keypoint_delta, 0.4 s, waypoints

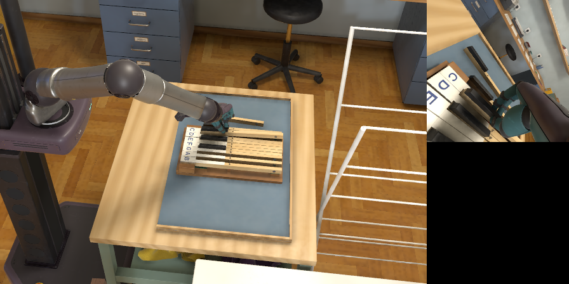R 62 1369 1395, 34 94 1, 9 -5 99, 5, tips 15 37 124, 23 57 126, 6 57 125, -10 42 56, -22 42 51. Base. Camera 1456, 1 72 70, 100 -2 0

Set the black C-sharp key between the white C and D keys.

R499503499502500506501501495t503525489i498488495m499489495r500500500l501499501
